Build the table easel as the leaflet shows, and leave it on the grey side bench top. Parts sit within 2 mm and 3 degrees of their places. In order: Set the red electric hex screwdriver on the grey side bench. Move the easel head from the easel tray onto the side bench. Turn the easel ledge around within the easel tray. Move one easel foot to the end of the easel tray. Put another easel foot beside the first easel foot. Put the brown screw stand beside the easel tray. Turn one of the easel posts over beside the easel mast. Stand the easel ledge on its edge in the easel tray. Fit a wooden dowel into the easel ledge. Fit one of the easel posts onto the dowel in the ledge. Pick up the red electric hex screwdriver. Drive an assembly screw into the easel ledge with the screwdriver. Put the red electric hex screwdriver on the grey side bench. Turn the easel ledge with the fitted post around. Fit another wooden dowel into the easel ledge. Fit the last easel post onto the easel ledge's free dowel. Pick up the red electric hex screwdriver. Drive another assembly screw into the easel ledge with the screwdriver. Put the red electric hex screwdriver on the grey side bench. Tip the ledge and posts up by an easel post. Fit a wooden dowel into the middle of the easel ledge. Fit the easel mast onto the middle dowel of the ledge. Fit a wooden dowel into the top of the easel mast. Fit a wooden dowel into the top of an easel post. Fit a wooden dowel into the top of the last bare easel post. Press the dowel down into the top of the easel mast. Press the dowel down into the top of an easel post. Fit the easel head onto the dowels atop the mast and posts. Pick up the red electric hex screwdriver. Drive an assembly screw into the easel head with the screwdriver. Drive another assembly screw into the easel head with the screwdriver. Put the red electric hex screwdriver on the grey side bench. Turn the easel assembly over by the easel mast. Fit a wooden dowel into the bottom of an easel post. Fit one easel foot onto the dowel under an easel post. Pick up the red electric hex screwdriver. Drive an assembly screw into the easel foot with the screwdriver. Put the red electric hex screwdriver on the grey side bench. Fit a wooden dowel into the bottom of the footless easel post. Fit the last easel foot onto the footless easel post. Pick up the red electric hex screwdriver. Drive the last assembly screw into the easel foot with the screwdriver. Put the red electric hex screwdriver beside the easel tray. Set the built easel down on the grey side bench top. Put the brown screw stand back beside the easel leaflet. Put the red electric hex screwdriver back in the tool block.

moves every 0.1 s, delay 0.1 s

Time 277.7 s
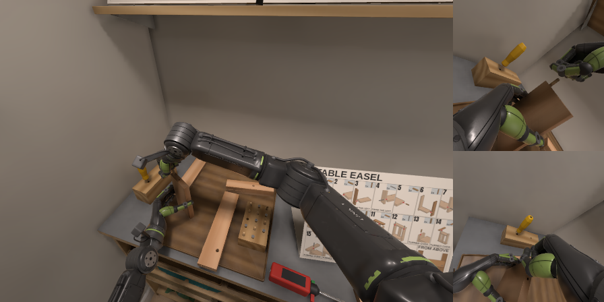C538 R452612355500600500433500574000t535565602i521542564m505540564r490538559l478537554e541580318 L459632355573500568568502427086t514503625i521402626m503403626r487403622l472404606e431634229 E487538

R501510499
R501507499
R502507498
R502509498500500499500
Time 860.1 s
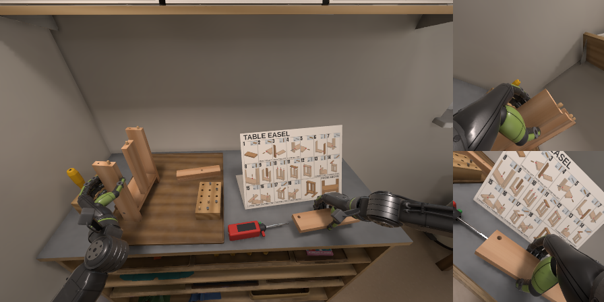C538 R582643339495600502481497598053t516510625i522578625m504579625r488579622l472574609e627555261 L412601345509499600600501491053t515488624i522420625m504419625r488419622l473424609e404625229 E487538

hold
Re501504498 Le500499500
hold
R499498500
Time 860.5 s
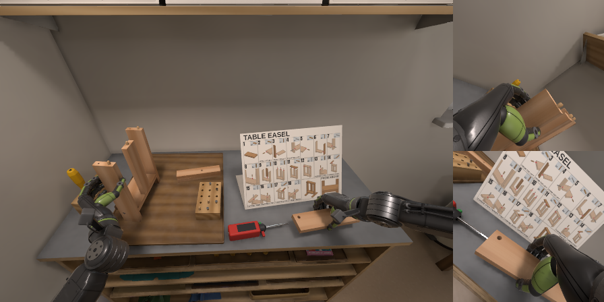C538 R582643339496600502481497598053t516510625i522578625m504579625r488579622l472574609e628556261 L412602345509499600600502491053t515488624i522420625m504419625r488419622l473424609e404625229 E487538

hold
R499498499500501500500e500503498 Le500499500
Re501503498
hold
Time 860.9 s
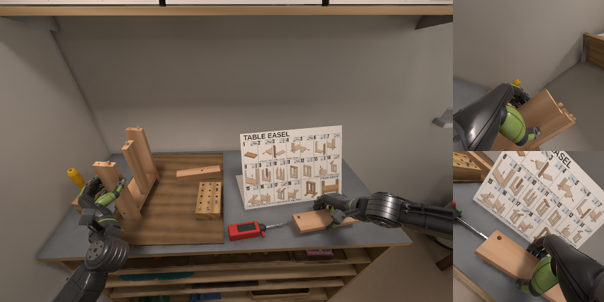C538 R582643339496600502482497598053t516510625i522578625m504579625r488579622l472574609e628557260 L412602345509499600600502491053t515488624i522420625m504419625r488419622l473424609e404625229 E487538

R499499498
Re501504497 Le500499500
hold
R499498500
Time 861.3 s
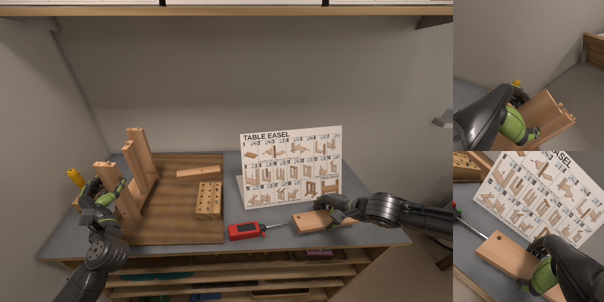C538 R582644339496600502482497598053t516510625i522578625m504579625r488579622l472574609e628559260 L412602345509499600600502491053t515488624i522420625m504419625r488419622l473424609e404625229 E487538

R499499499e499503498
Re500505497 Le500501501
hold
R498497500
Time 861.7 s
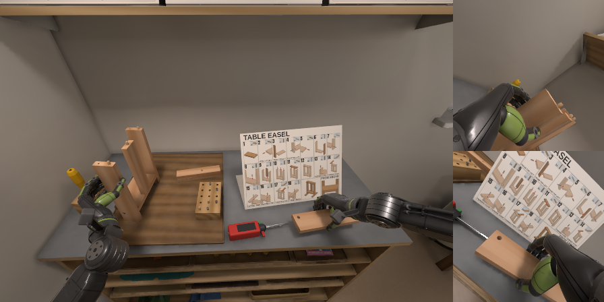C538 R582643339496600502482497598053t516510625i522578625m504579625r488579622l472574609e628560259 L412602345509499600600501491053t515488624i522420625m504419625r488419622l473424609e404625229 E487538

Re500505497 Le500499500
hold
hold
hold
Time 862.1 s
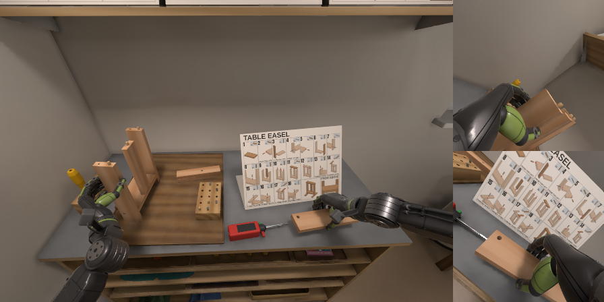C538 R582644339496600502482497598053t516510625i522578625m504579625r488579622l472574609e628561258 L412602345509499600600502491053t515488624i522420625m504419625r488419622l473424609e404625229 E487538

hold
R499498499t503551482i498467490m501486496
hold
hold
